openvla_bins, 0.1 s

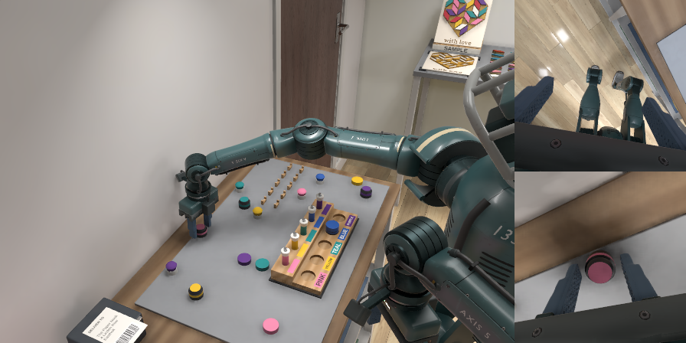R -161 160 1344, -3 81 59, 59 -46 66, 50. L 204 266 715, 3 83 56, -27 -53 80, 110. Base. Camera 913, -3 -83 -56

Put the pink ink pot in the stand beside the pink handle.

128 128 128 128 128 128 22 128 128 128 128 128 128 255 128 128 128
